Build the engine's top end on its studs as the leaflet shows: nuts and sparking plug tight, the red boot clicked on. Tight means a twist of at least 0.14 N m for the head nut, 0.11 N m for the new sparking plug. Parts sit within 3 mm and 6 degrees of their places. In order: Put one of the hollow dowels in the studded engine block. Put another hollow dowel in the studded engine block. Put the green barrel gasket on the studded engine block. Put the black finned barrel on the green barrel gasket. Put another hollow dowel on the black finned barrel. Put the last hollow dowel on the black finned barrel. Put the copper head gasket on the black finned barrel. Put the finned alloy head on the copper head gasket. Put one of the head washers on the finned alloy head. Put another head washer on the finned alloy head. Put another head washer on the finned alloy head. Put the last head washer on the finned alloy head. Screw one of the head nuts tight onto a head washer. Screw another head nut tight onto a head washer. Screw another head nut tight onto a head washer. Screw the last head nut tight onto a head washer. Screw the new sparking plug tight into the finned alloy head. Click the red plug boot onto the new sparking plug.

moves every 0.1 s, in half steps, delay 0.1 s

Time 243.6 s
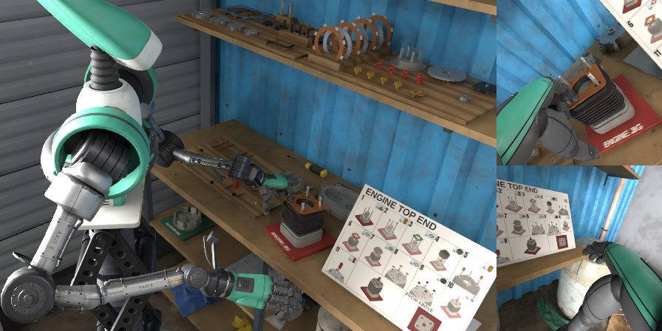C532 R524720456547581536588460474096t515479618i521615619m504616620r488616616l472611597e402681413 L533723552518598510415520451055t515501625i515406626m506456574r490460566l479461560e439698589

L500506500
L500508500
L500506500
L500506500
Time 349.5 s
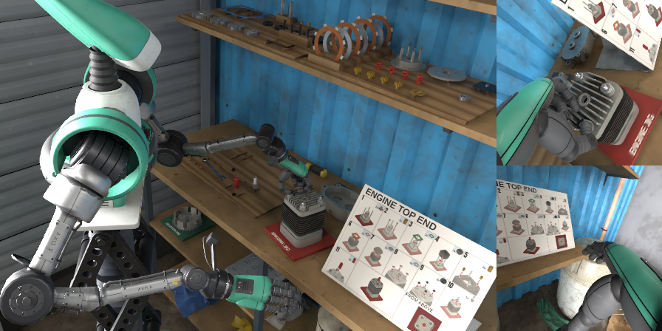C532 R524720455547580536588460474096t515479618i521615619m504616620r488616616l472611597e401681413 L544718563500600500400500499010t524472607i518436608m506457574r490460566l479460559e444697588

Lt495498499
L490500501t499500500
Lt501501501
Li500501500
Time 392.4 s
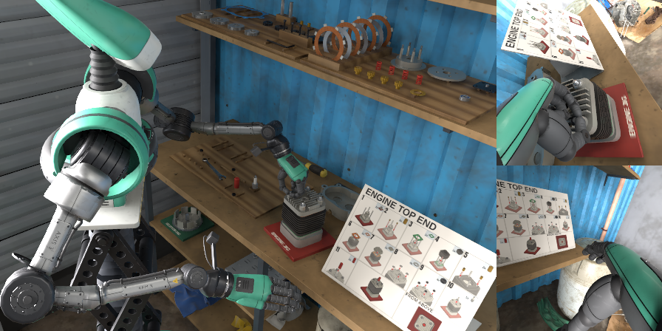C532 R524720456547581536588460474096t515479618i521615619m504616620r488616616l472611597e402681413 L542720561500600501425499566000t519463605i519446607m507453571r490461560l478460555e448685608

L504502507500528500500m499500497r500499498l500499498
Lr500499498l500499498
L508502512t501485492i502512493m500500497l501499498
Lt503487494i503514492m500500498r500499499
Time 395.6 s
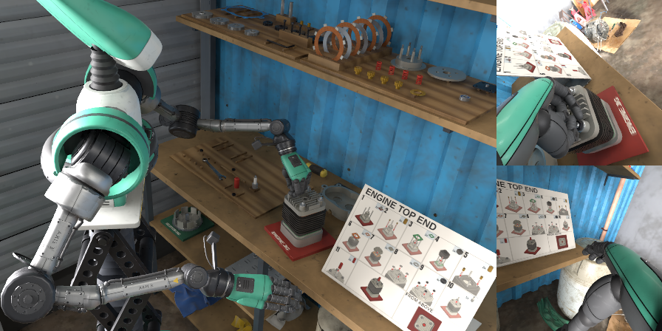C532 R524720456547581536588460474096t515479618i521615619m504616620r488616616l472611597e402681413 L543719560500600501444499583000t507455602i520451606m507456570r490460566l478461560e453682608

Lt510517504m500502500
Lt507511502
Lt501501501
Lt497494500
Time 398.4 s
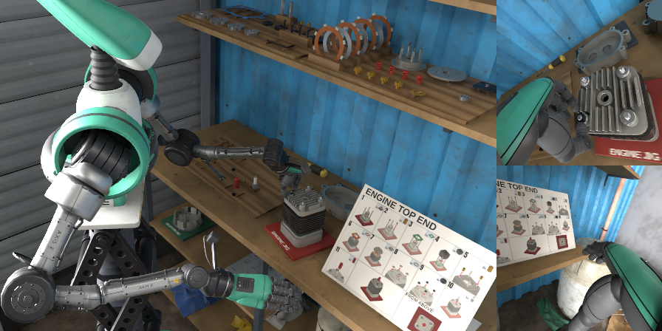C532 R524720456547581536588460474096t515479618i521615619m504616620r488616616l472611597e402681413 L542720564500600499443499418009t518470606i518436608m506457574r490460566l478461560e454692583

L503498495t500497499i501503499
Lt500498500i500502500
Lt500497500i500505500
hold
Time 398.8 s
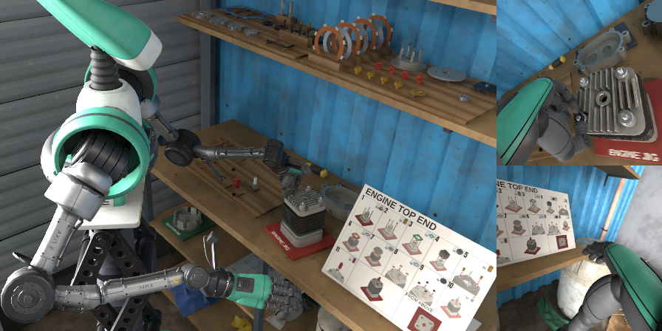C532 R524720456547581536588460474096t515479618i521615619m504616620r488616616l472611597e402681413 L543720563501600500443500418005t517468606i518439608m506457574r490460566l478461560e454692582

Lt500497500i501505500
Lt500499500i500501499
Lt501494496i502508495m500500498r500500499l500500499
Lt502486492i503515491m500500497r500500497l501500497
Lt502482489i504519488m500500497
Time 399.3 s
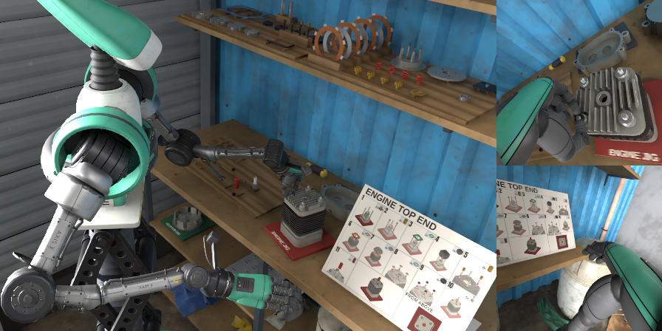C532 R524720456547581536588460474096t515479618i521615619m504616620r488616616l472611597e402681413 L543720563501600500443500418002t518466606i519442608m507456573r490460565l478461559e454692582

Lm500500497r500500497l501499497
L500500500501500502500t502480488i504520487m500500497r500500497
Lm500500497r500500497l500500498
Lm500500497r500500497l500500498
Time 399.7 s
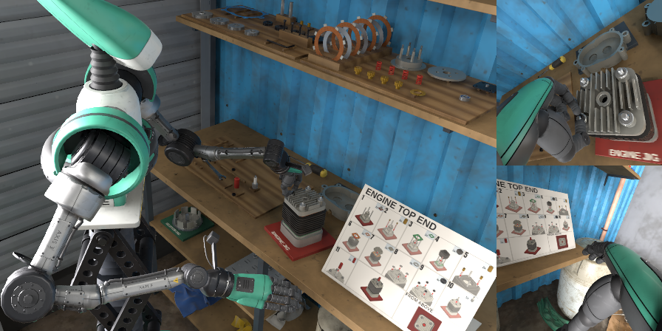C532 R524720456547581536588460474096t515479618i521615619m504616620r488616616l472611597e402681413 L543720563500600500443500418001t518466606i518442608m507456569r490460561l479460556e454692582

L499502498500502500500
L499502498500514500500m500500497r500499497l500499498
L500502500500528500500
L500502500498536501500
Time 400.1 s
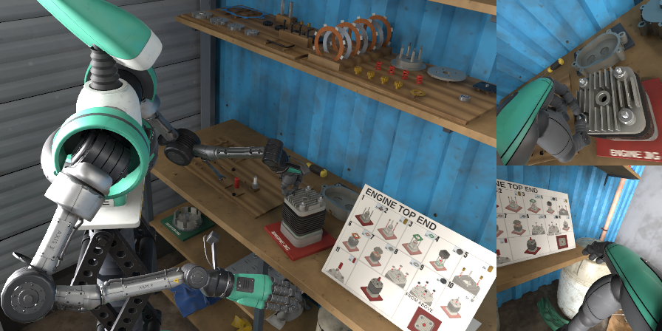C532 R524720456547581536588460474096t515479618i521615619m504616620r488616616l472611597e402681413 L543720563500600500436501423001t518465607i518442609m507456565r491459557l479459553e453692585

L500502500498538501500m500499498r499499499l500499498
L501502502500538500500e484498540
L500502500500536500500
L500502500500524500500i505520486r500498499
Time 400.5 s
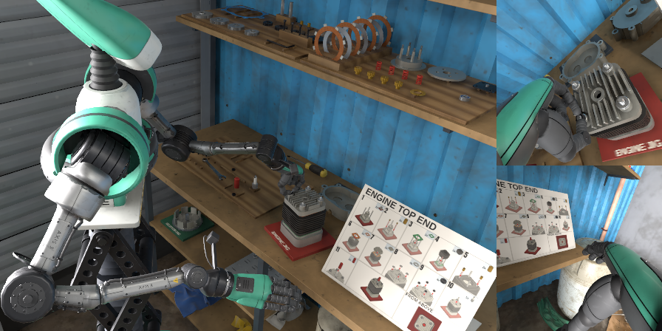C532 R524720456547581536588460474096t515479618i521615619m504616620r488616616l472611597e402681413 L543719564500600500418500443002t520466607i518442609m507455563r490458556l478458551e450692592

hold
hold
L500504500500514500500
L500504500500526500500
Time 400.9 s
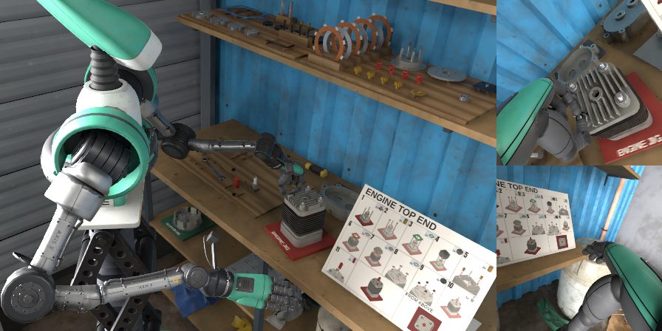C532 R524720456547581536588460474096t515479618i521615619m504616620r488616616l472611597e402681413 L543719564500600500414500449002t520466607i518442609m507455563r490457556l478458551e449692593

L500504500500520500500
hold
hold
L502504499501516502500
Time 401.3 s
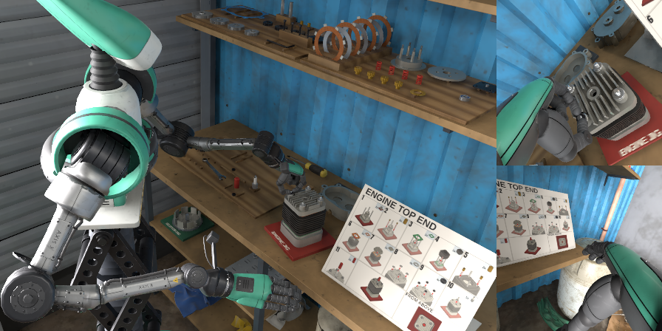C532 R524720456547581536588460474096t515479618i521615619m504616620r488616616l472611597e402681413 L543719564501600500410501456002t521466607i518442609m507455563r490457556l478458551e448692595

L502504499501528502500
L500504500500522500500
hold
L500504500
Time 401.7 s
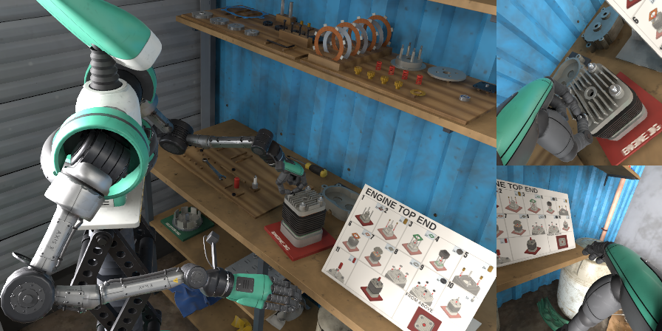C532 R524720456547581536588460474096t515479618i521615619m504616620r488616616l472611597e402681413 L543719564501600500405501468002t522466607i518442609m507455563r490457556l478458551e447691598

Lt497480487i505521485
L500500500500500500500
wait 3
Lt497482489i504518487
Lt498492496i502508495
Lt500501500i500500501
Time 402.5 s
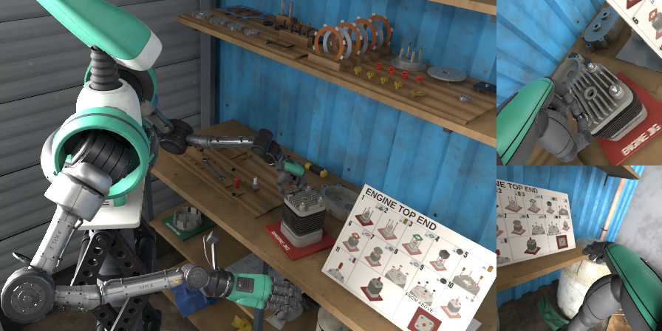C532 R524720456547581536588460474096t515479618i521615619m504616620r488616616l472611597e402681413 L543719564501600500405501468002t522466607i518442609m507455563r490457556l478458551e447691598

Li500499500
L500500500t500502500i499498500
Lt500503501i499497500
Lt500505500i499495500
Lt500503500m500500501r500501501l500500501
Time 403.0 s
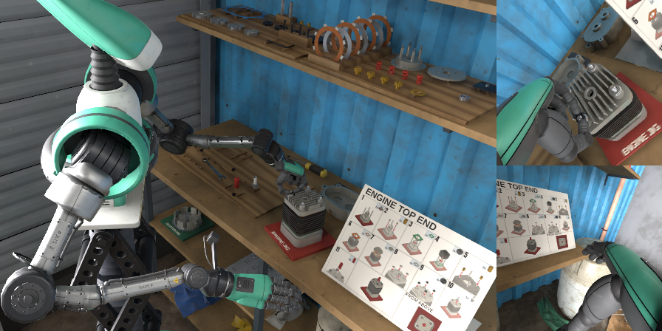C532 R524720456547581536588460474096t515479618i521615619m504616620r488616616l472611597e402681413 L543719564501600500405501468005t522468607i518440609m507455563r490457556l478458551e447691598

Lt498501499i500498499m500501505r500502504l500502504
Lt497499500m500500506r500501503l500501503
Lt497499500i500500499m500500506r500501506l501502505
Lm500500506l500500503
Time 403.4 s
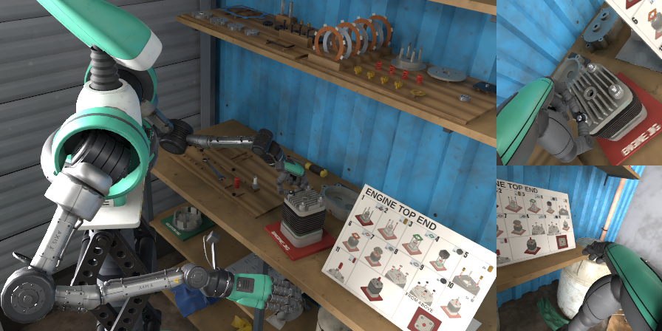C532 R524720456547581536588460474096t515479618i521615619m504616620r488616616l472611597e402681413 L543719564501600500405501468009t519470607i518436608m507456568r490458559l478460554e447691598

Lt499500500l500500503
Lr500500502l500500502
Li500501500m500500501r500500502
Li500500499l501500501
L500502500500490500500r500501501l501500501
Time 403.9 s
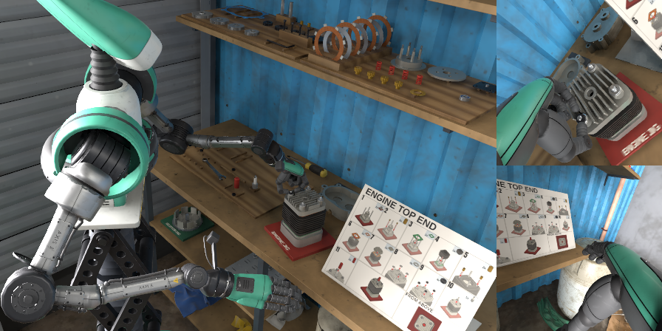C532 R524720456547581536588460474096t515479618i521615619m504616620r488616616l472611597e402681413 L543719564501600500405501468009t518470607i518436608m507456573r490459565l478460558e447691598

L500504500500478500500r500501501
L499502498500460500500l500501501
L499500498500446500500
L499498498500448500500
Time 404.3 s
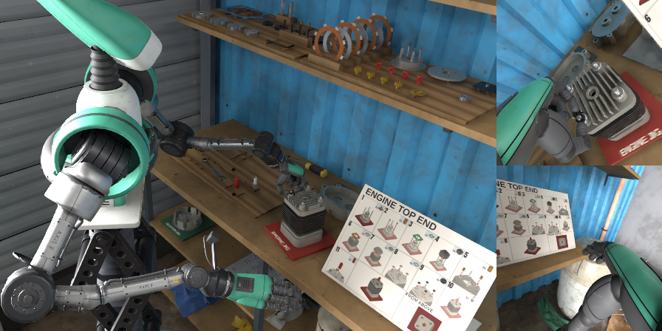C532 R524720456547581536588460474096t515479618i521615619m504616620r488616616l472611597e402681413 L543720564500600500411500453009t518470607i518436607m507456574r490460566l479461559e448692594

L499498498501458502500
L499500498501476502500
L500500500
hold
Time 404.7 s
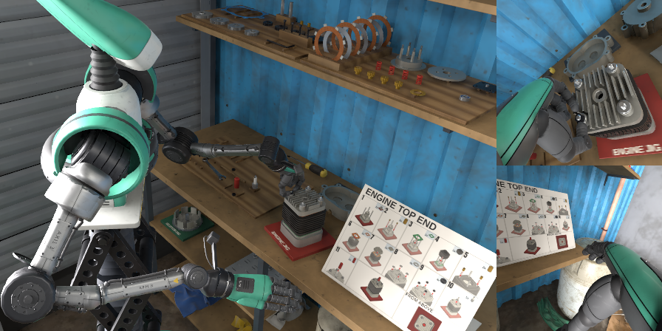C532 R525720456547581536588460474096t515479618i521615619m504616620r488616616l472611597e402681413 L542720563500600500429500429009t518470607i518436607m507456574r490460566l478461560e452693586

L498498501500500500500
Lt499498500i500501501
L500498500t499499499i500501500
L502496499500498500500t500494497i501505498m500500499r500500499l501500499
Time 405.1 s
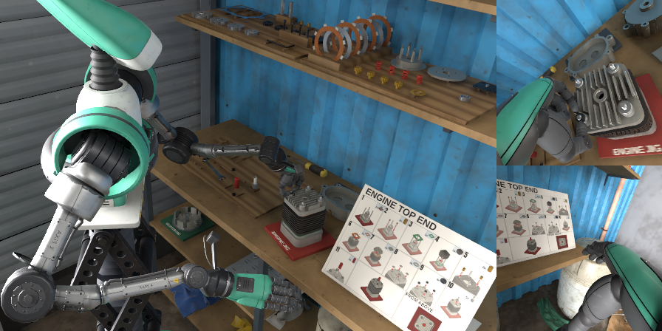C532 R524720456547581536588460474096t515479618i521615619m504616620r488616616l472611597e402681413 L542720564500600500430500429009t518470607i518436608m507456574r490460566l478461560e452693587

L502500499t500499500i500501500m500500501r500500501l501500500
L500506500t501497499i501504499m500500499r500500499l500500499
Lt501493497i501507497m500500497r500500497l500500498
hold
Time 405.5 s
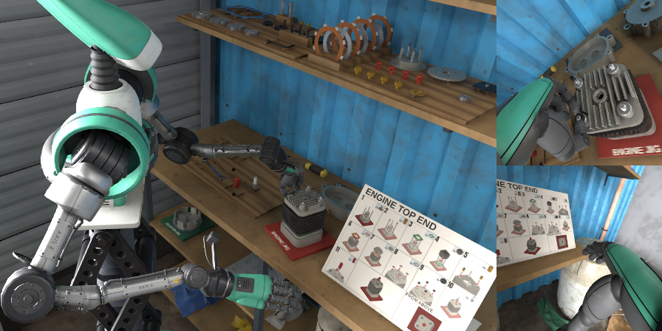C532 R524720456547581536588460474096t515479618i521615619m504616620r488616616l472611597e402681413 L543720563500600500430500428004t518466606i518439607m507456574r490460566l479461559e452693586

Lt500494498i501505498m500500497r500500497l501499497
Lt501492497i502508497m500500497r500500497
Lt501491496i502509496m500500497l500499498
Lt501490495i502510495m500500497r500499498l500499498
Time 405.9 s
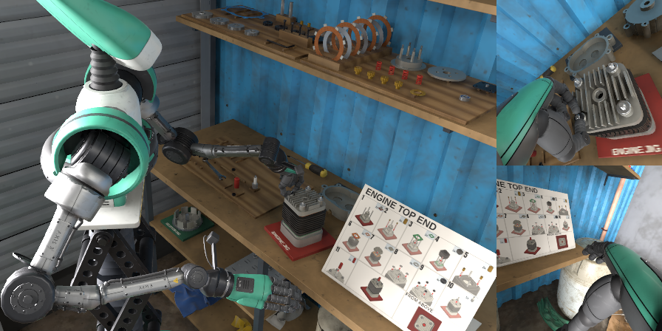C532 R524720456547581536588460474096t515479618i521615619m504616620r488616616l472611597e402681413 L542720563500600500430500428001t518465605i519441607m507456569r490460562l479460556e452693586

Lt500489494i501511494
Lt500488494
Li501512494r499499499l500500499
Lt502487493i503512493
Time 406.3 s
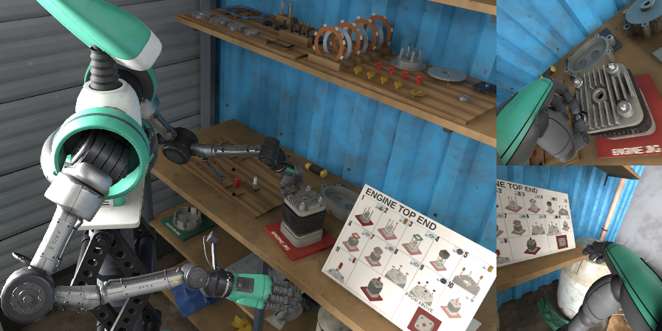C532 R524720456547581536588460474096t515479618i521615619m504616620r488616616l472611597e402681413 L542720563500600500430500428001t518465606i518441607m507456566r490459560l479459554e452693586

hold
Lt501485492i502513492m500499499r500499499
hold
Lt500484491i498514491r500499499
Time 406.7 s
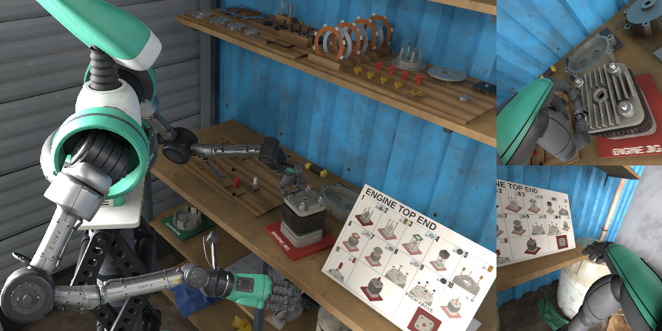C532 R524720456547581536588460474096t515479618i521615619m504616620r488616616l472611597e402681413 L542720564500600500430500428001t519465606i523441607m507456566r490458559l478459553e452693586

hold
Lt502483490i499515490m500500499r500500499l500499499
hold
L500502503500502500500t504482489i502516490m500500499
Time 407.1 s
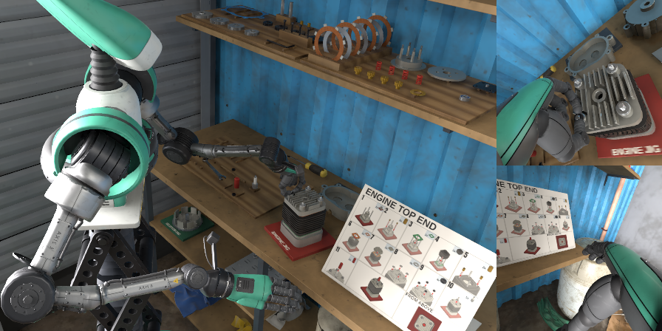C532 R524720456547581536588460474096t515479618i521615619m504616620r488616616l472611597e402681413 L543720563500600500430500428001t517465606i519441607m507455565r490458558l478459552e452693586

L498504501500512500500
L498504504500526500500t504481488i504517489m500500499r500499499l500500499
L498506504500534500500
L500506503500536500500
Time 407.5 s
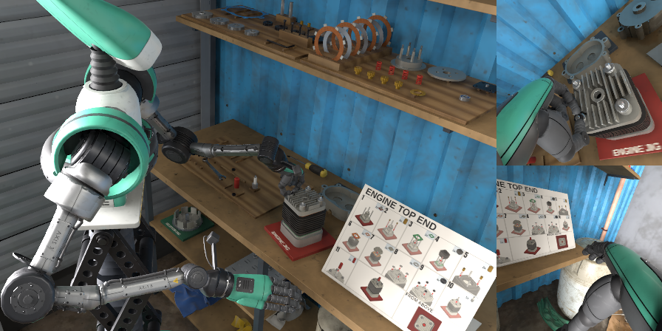C532 R524720456547581536588460474096t515479618i521615619m504616620r488616616l472611597e402681413 L543720563500600500422500438002t518465606i518441608m507455564r490457557l478458552e450693590

L500508503501538502500e485494539
L500508503500538503500
L501508502498526501500
Lt500481489i504518490m500500499r499500499
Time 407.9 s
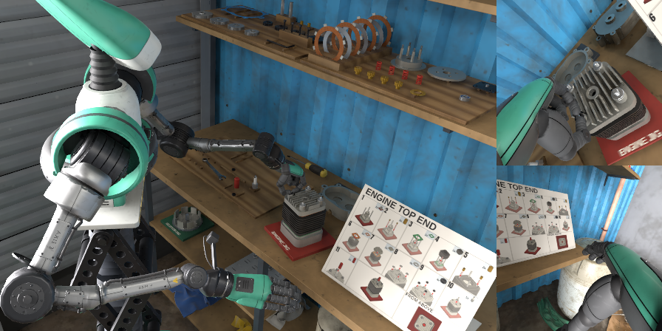C532 R524720456547581536588460474096t515479618i521615619m504616620r488616616l472611597e402681413 L543720564500600500410500457000t521463605i519442606m507455564r490457557l477459551e448692595

L500506500500504500500t499480488
L498506501
Lt496500500i500501501m499501505r500501504l502501504
L498508501500512503500t497498499i500502500m499501511r500503509l502502508
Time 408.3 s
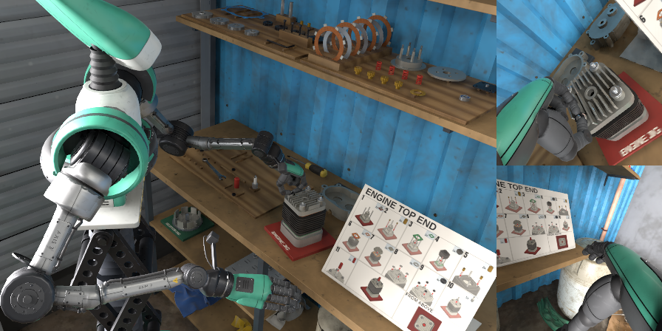C532 R524720456547581536588460474096t515479618i521615619m504616620r488616616l472611597e402681413 L543720564501600500408501461001t521464606i518442607m507455563r490457557l477459551e447692597

L498508501500524503500t498490494i502509496m500501508r500502506l502501506
L500506503498532501500t500482490i503516491m500499501r500500501l501500500
L498506504498532501500t501480488i504519488m500500497r500500497
L500504506498524501500m500500497l501499498
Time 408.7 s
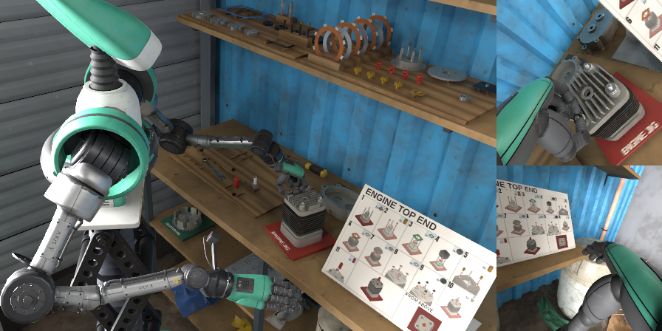C532 R524720455547581536588460474096t515479618i521615619m504616620r488616616l472611597e402681413 L543720563500600500403500475000t520463605i519441607m507457571r490459563l478460557e447691599

L500504506m500500497r500500497l501499498
Lm499500497l501499498
Li504517489m499500497r500499497l501499498
L500500503500500500500t500482489m499500497r500499497l501499498
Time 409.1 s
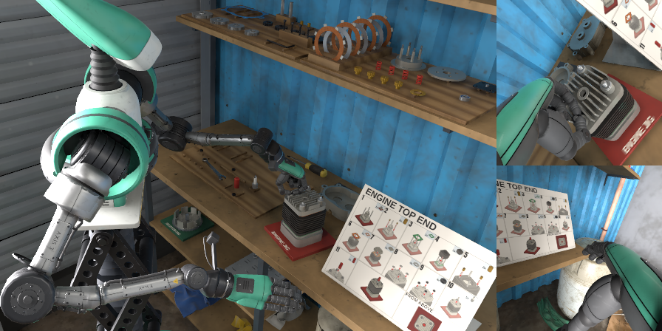C532 R524720455547581536588460474096t515479618i521615619m504616620r488616616l472611597e402681413 L543720563500600500401500485000t520462605i519443607m507455568r490459560l477459554e446690601

Lm499500497
Lm499500497r499499498l501500498
Lt500482489i504517489m499500497
hold
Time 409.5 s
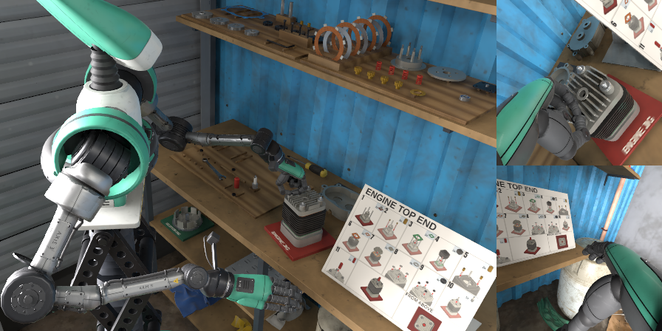C532 R525720456547581536588460474096t515479618i521615619m504616620r488616616l472611597e402681413 L543720562500600500401500485000t520462605i519444607m507454566r490459556l477459551e446690601

hold
Lt499488493i502512493m499502501r500499502l501501501
Lt498498499i500502499m499502504r500501505l501501504
Lt498506502i499494501m499502508r500503507l502502508
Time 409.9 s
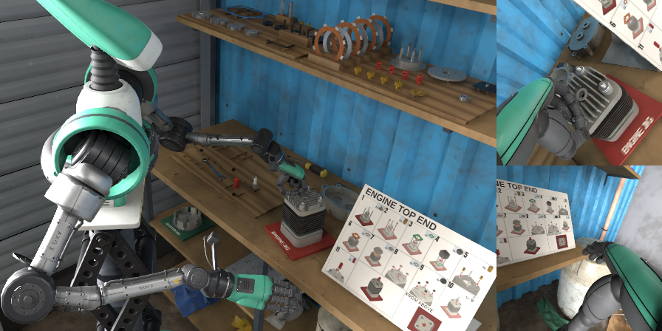C532 R525720455547581536588460474096t515479618i521615619m504616620r488616616l472611597e402681413 L543721562500600500401500486000t520459604i520447606m506455566r490458557l477459552e446690601

Lt498511504i498490503m500501508r500502507
Li498491503m500501504r500500505
Lt498506502i498494502m500500501
Lt499503501i499498501
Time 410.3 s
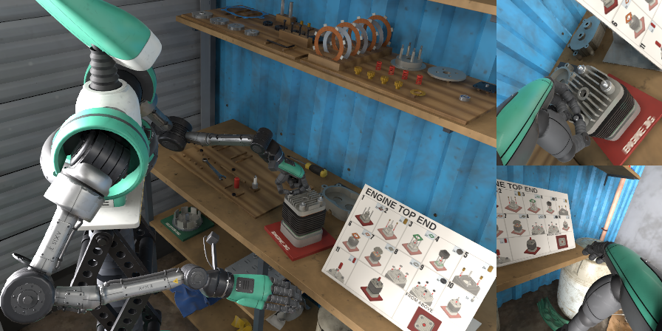C532 R524720456547581536588460474096t515479618i521615619m504616620r488616616l472611597e402681413 L543720563500600500401500485004t518467606i518439608m506456574r490460565l479461559e446690601

Lt499505501i500498500
L500502503
Lt499505502
L500500503t500501501
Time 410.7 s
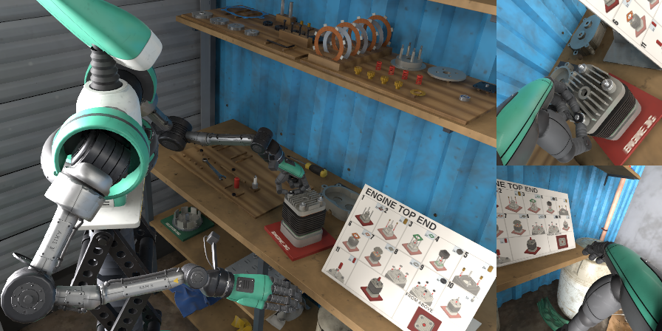C532 R525720456547581536588460474096t515479618i521615619m504616620r488616616l472611597e402681413 L543721564500600500401500485010t517471607i518436608m506456574r490460566l479461559e446690602

Lt501498500
hold
L500500500
hold
hold
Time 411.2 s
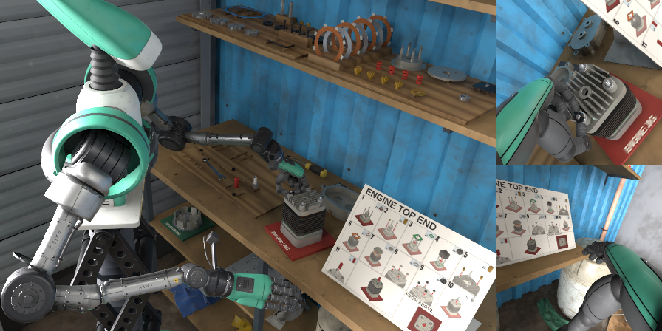C532 R524720456547581536588460474096t515479618i521615619m504616620r488616616l472611597e402681413 L543721564500600500401500485009t518470607i518436608m506456574r490460566l479461559e445690602

hold
hold
L500498500500490500500
L499494498500476500500
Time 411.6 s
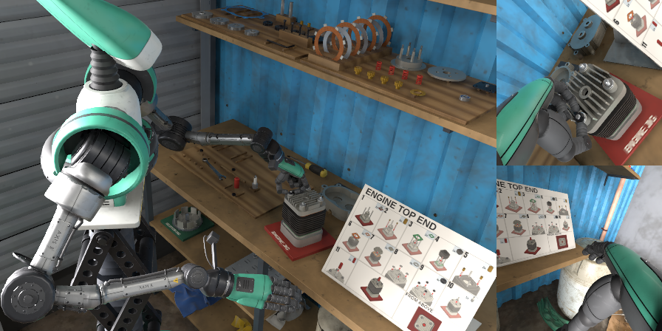C532 R524720456547581536588460474096t515479618i521615619m504616620r488616616l472611597e402681413 L543721564500600500401500485009t518470607i518436608m506456574r490460566l479461559e445690602

L500492497500460500500
L500490497500448500500
L500494497500442500500
L500500500501444502500
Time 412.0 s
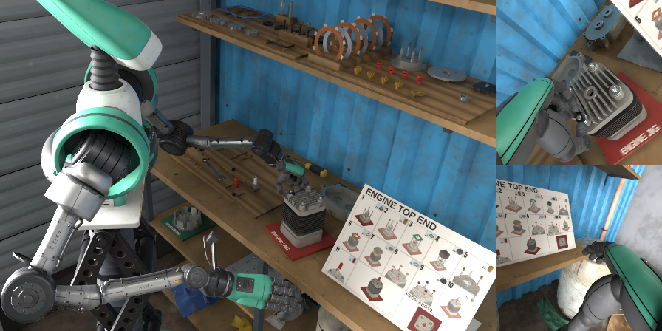C532 R524720456547581536588460474096t515479618i521615619m504616620r488616616l472611597e402681413 L543719563500600499408500460009t518470607i518436608m506456574r490460566l479461559e448692596

L500502500503454500500
L500502500502468499500
L500502500500484500500
hold
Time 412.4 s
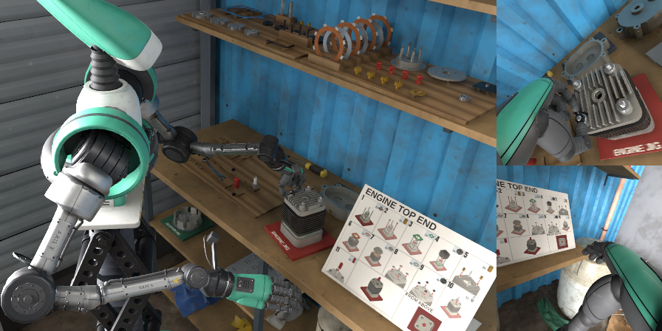C532 R524720456547581536588460474096t515479618i521615619m504616620r488616616l472611597e402681413 L543720563500600499426500432009t518470607i518436608m506456574r490460566l479461559e451693588

hold
L500498500502500499500t500498500i500502500
Lt500497499i500503499
Lt500499500i500502500
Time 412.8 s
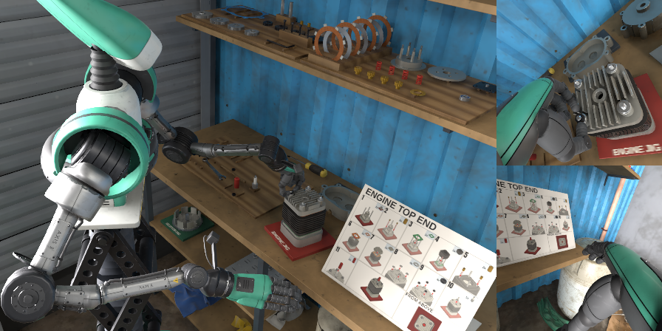C532 R524720456547581536588460474096t515479618i521615619m504616620r488616616l472611597e402681413 L543720563500600500428500431008t518470607i518436608m506456574r490460566l479461559e452693587

Lt500497500i501505500
Lt500497500
Lt500497500i501505500
Lt500499499i500501499
